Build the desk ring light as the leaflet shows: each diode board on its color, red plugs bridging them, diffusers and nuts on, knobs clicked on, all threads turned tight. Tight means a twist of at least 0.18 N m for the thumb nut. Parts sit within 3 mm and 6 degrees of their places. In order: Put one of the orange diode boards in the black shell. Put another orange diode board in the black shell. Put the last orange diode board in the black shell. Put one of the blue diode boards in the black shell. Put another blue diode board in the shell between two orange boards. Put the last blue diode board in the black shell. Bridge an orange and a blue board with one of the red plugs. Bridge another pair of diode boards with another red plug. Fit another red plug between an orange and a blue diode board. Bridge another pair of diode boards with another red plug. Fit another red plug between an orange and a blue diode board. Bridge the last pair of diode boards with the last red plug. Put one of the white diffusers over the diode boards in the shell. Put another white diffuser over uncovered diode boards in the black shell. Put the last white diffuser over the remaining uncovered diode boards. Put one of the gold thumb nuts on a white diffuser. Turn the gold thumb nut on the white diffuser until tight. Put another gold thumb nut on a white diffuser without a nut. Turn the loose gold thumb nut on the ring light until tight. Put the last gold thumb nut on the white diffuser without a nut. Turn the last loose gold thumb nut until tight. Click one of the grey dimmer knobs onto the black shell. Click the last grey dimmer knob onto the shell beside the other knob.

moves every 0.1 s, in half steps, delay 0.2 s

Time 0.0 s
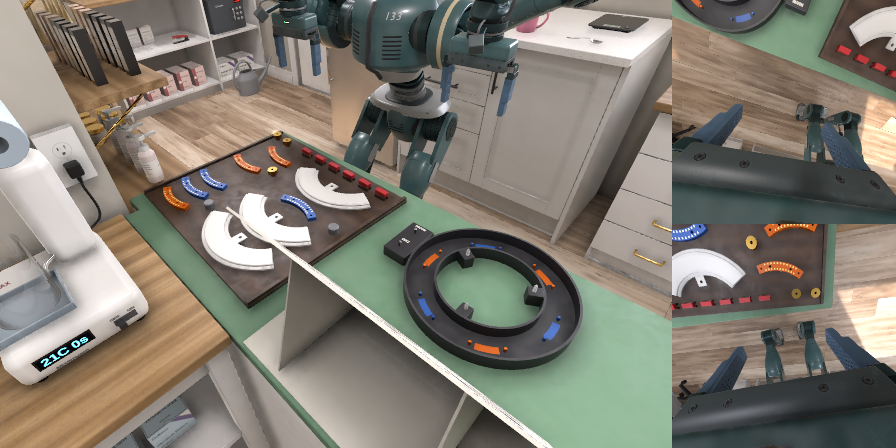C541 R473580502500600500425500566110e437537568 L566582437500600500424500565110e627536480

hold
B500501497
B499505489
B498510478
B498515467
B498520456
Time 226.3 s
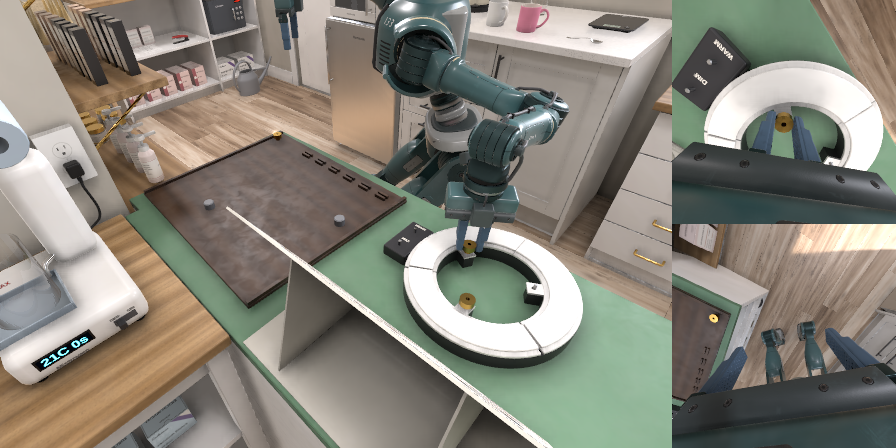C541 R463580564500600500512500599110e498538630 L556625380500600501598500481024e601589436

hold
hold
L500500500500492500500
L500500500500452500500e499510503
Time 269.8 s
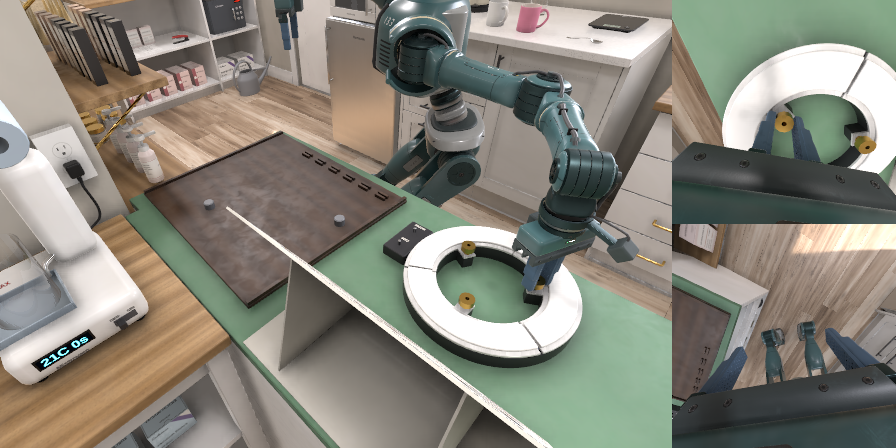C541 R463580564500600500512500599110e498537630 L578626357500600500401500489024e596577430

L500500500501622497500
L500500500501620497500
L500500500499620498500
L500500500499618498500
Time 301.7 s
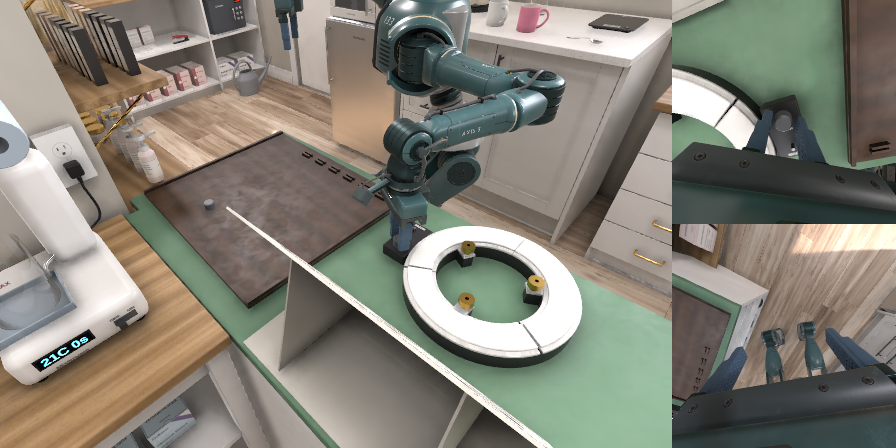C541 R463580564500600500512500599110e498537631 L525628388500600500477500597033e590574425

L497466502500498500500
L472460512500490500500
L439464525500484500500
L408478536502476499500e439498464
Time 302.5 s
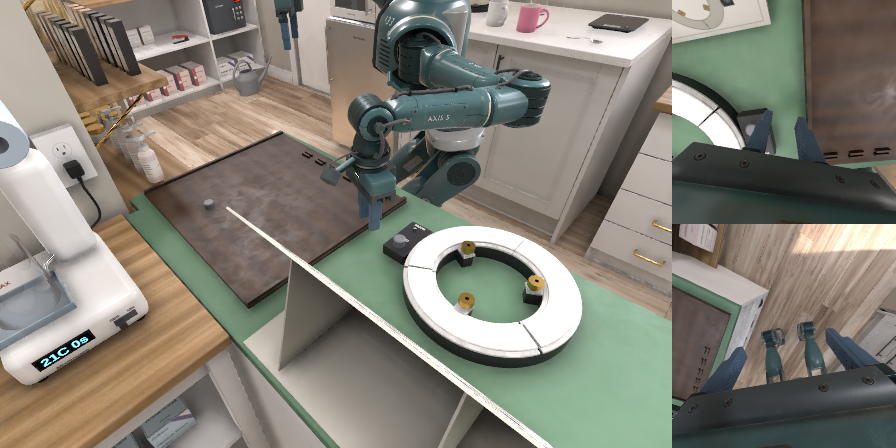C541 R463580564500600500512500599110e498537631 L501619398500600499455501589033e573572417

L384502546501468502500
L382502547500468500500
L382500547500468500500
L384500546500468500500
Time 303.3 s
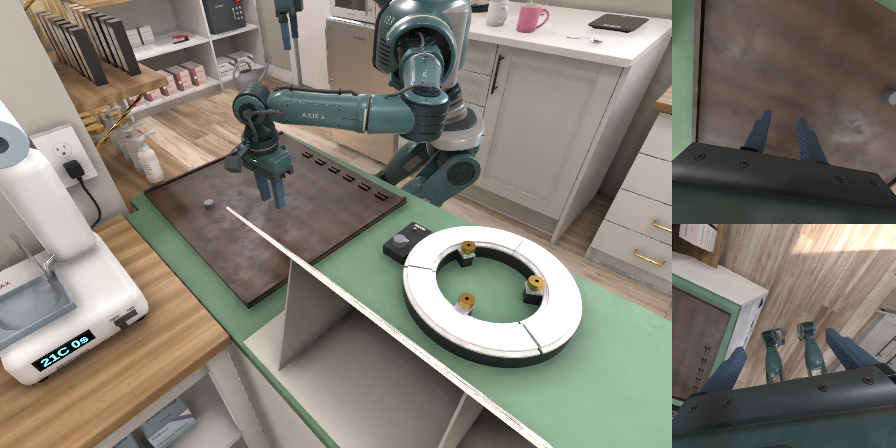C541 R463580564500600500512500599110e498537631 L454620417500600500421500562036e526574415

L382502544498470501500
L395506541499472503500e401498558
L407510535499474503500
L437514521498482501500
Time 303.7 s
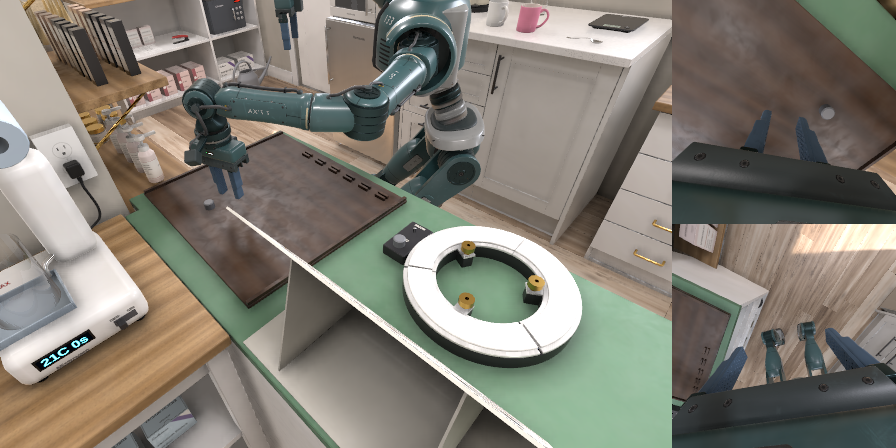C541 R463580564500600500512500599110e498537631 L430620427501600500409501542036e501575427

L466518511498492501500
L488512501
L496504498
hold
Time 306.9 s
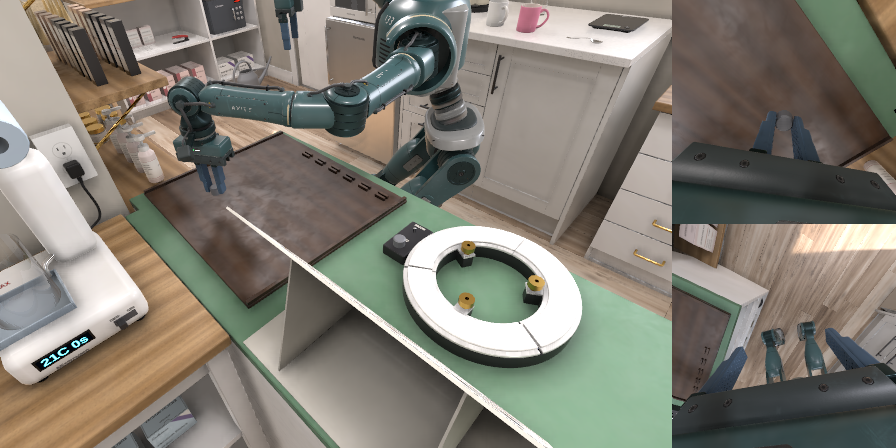C541 R463580564500600500512500599110e497537631 L431619428499600499403499524023e506576424

L620500466502478499500
L620502466501478497500
L622502465501478497500e618488477
L622500465502478499500e622492487
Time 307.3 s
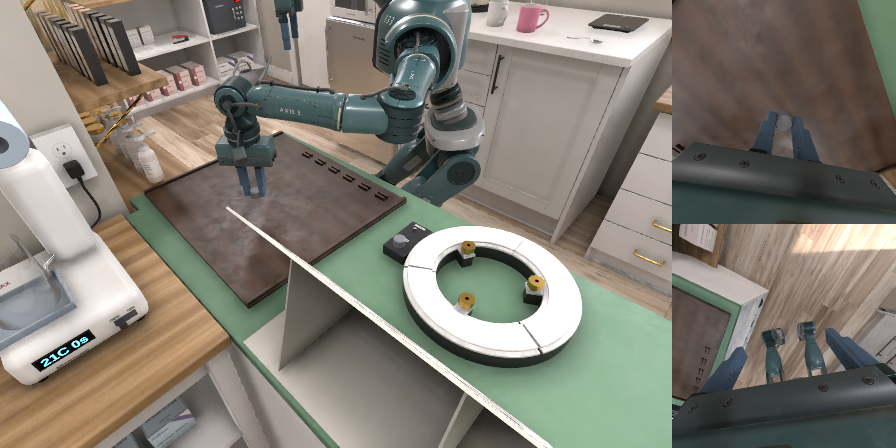C541 R463580564500600500512500599110e497537631 L459619420499600499400499507023e530574414

L622500465502478499500e621496497
L619500465502478499500e617496507
L619502465502478499500e616496517
L619502465502480499500
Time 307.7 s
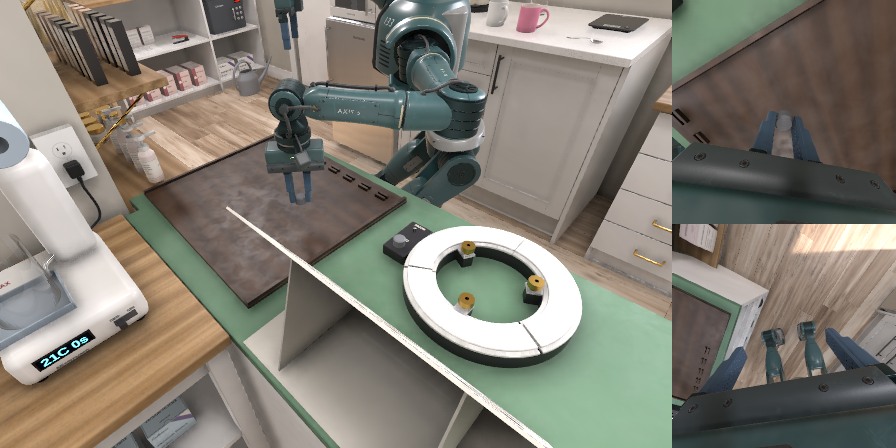C541 R463580564500600500512500599110e498537630 L481619413499600499400499492023e556572413

L619500465502480499500
L619500465501478497500e604498542
L617500466499478498500e593502548
L614500465500478500500e587506552
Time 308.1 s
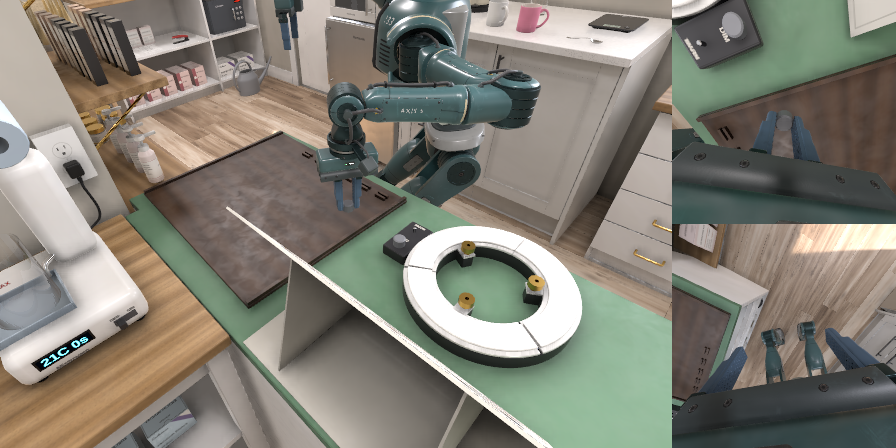C541 R463580564500600500512500599110e498537631 L507619405500600500403500477023e580571420

L608502467500480500500
L592506471500484500500
L564510480499488498500
L537512487
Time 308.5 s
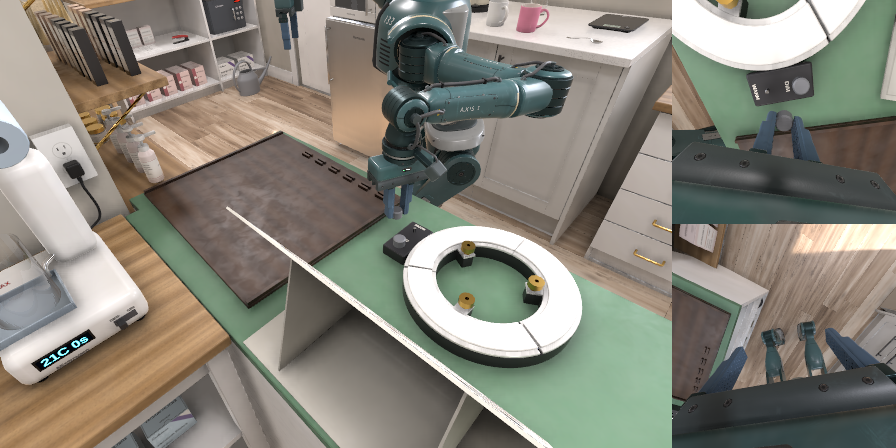C541 R463580564500600500512500599110e498537631 L529620398499600500407499463023e597572431

L515508494499498498500
hold
hold
hold
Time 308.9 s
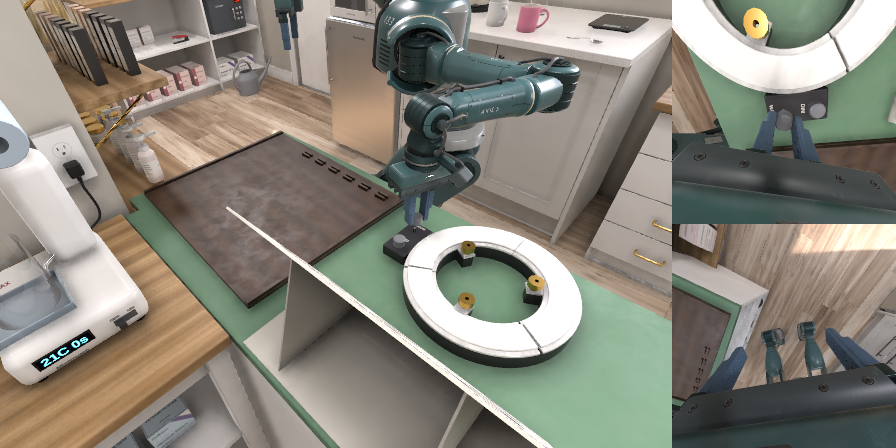C541 R463580564500600500512500599110e498537631 L534621397500600499408500460023e600572433

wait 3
L498504501
L498510501503498501500
L498516501
L500520500
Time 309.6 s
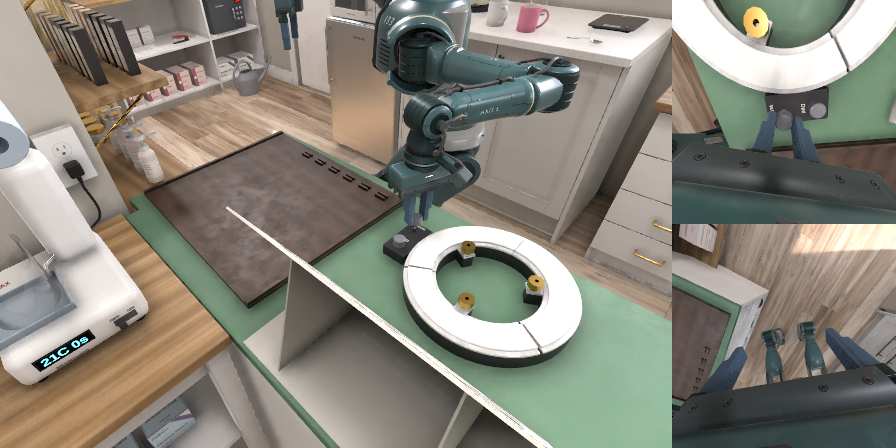C541 R463580564500600500512500599110e498537631 L534622397500600500408500460023e600572433

L500518500
L500516500
L500514500e502512499
L500514500
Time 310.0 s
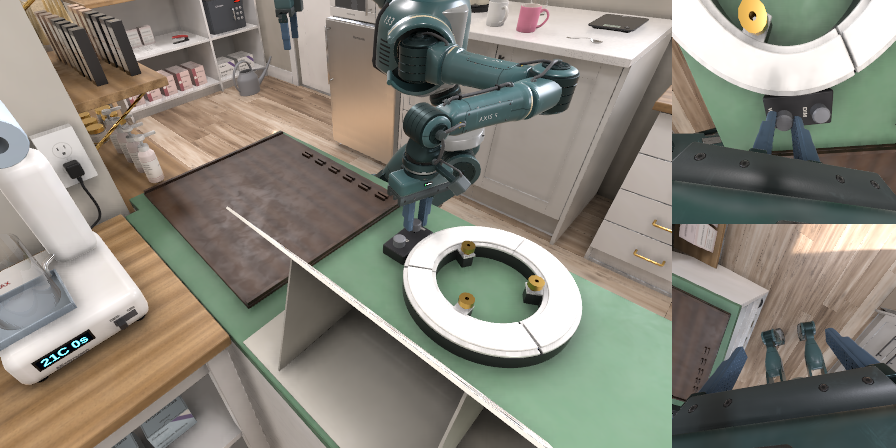C541 R463580564500600500512500599110e498537631 L534626397500600500408500460023e600573433

L500510500
hold
hold
L500506500
L500510500
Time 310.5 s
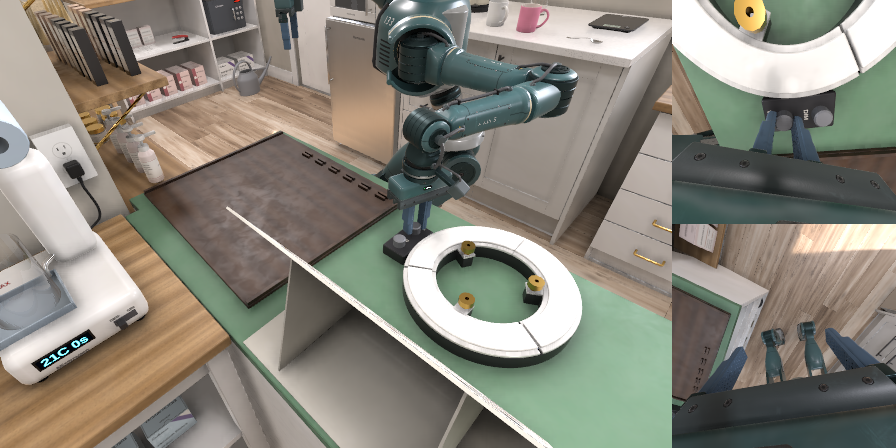C541 R463580564500600500512500599110e498537630 L534628397500600500408500460023e600575433

L500514500
L500516500
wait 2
L500506500
L500498500
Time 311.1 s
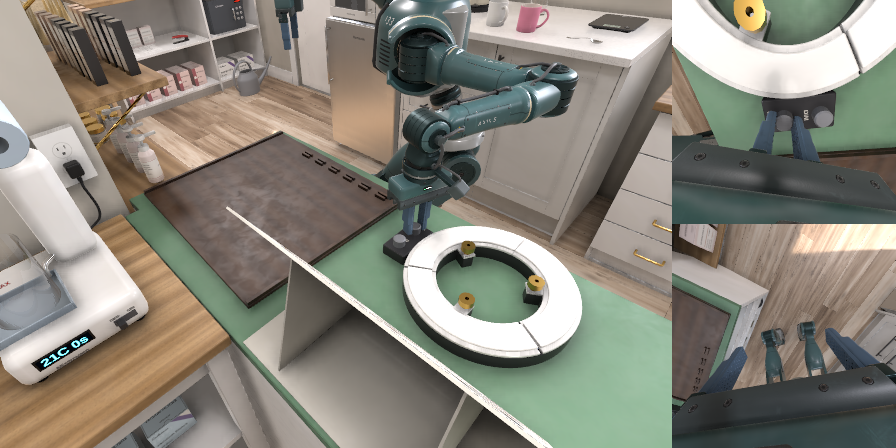C541 R463580564500600500512501599110e498537631 L534628397500600500409500460023e600574433

L500496500
hold
hold
hold
L500500500
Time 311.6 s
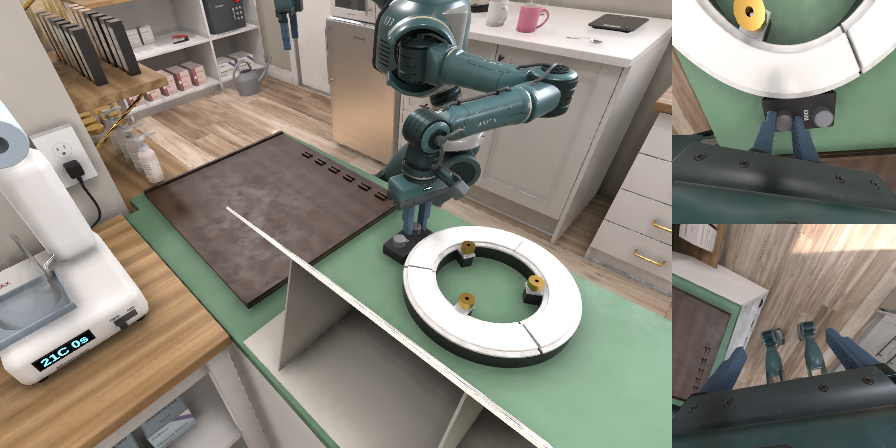C541 R463580564500600500512500599110e498537631 L534628397500600500408500460023e600574433

hold
hold
hold
L500500500500500500510
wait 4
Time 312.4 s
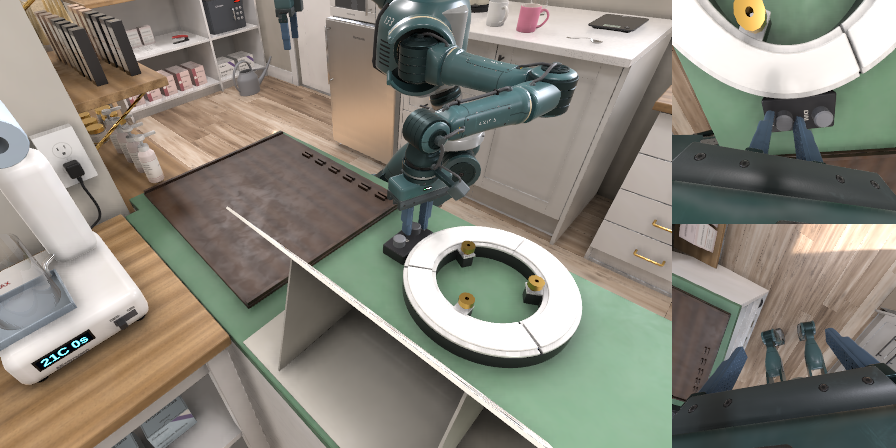C541 R463580564500600500512500599110e498537630 L534628397500600500408500460033e600574433

hold
L500488500
L501472502
L505450504
L508430509
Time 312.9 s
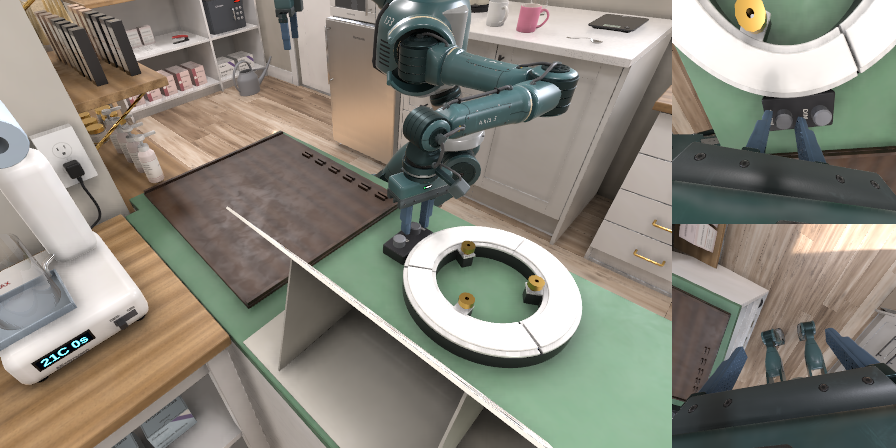C541 R463580564500600500512500599110e498537630 L534625397500600500408500460033e600573433

L516414516e510480510
L523406523e513478515
L526410524e513480515
L525424522499500498540e506490508
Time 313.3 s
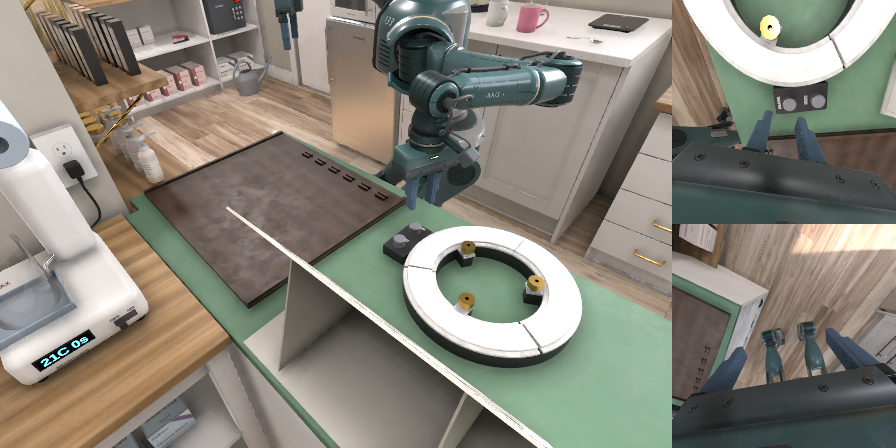C541 R463580564500600500512500599110e498537630 L538606401500600500408500460033e602569435

L517446515499500498540e502496503
L511468509500500500540e501500502
L505486504502500499540
L501496502502500499540
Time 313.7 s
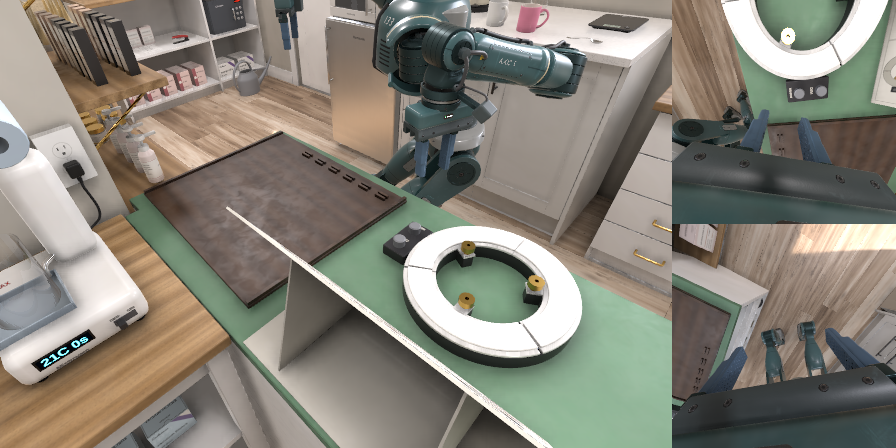C541 R463580564500600500512500599110e498537630 L541596403500600499408500460051e603567437

L498500501500500500540
L500500500500500500540
L500500500500500500532
hold
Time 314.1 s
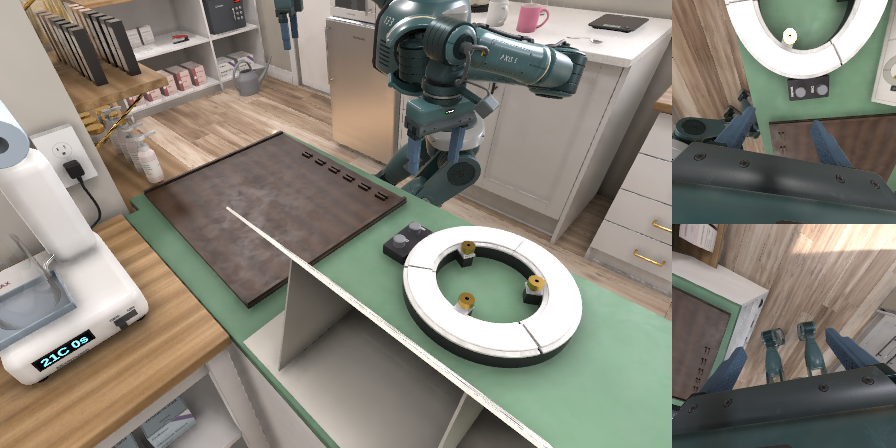C541 R463580564500600500512500599110e498537630 L541595404500600500408500460087e603567437

hold
hold
hold
hold
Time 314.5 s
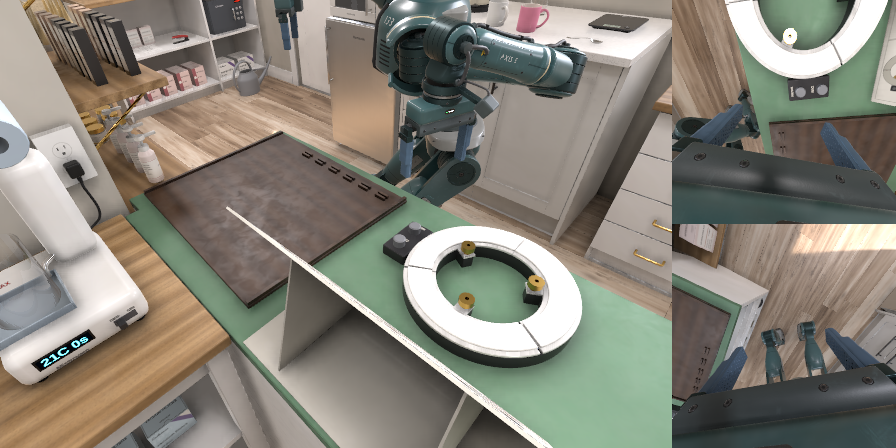C541 R463580564500600500512500599110e498537630 L541595404500600500408500460110e603567437

hold
hold
hold
hold
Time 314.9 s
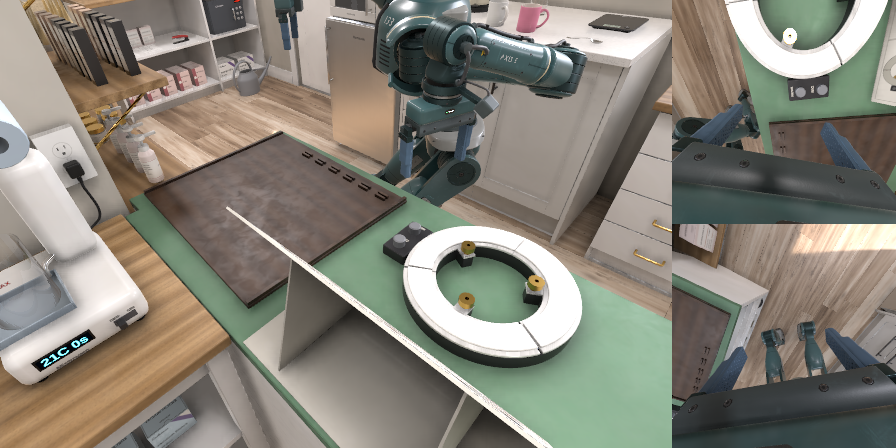C541 R463580564500600500512500599110e498537631 L541595404500600500408500460110e603567437

hold
hold
hold
hold
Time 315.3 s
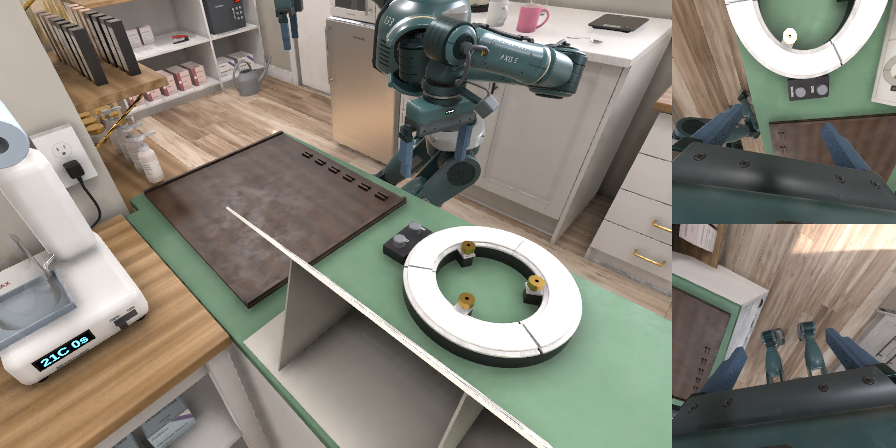C541 R463580564500600500512500599110e498537631 L541595404500600500408500460110e603567437

done
